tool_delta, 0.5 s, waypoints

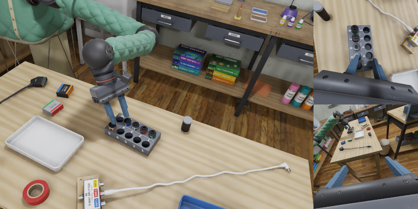R -907 418 604, 83 47 -29, -35 5 -93, 110. L -64 559 515, 33 88 -34, -72 0 -70, 39. Camera 634, 7 69 72, 99 -10 0

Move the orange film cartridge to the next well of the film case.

R500500500500500500500 L492521500500500500500
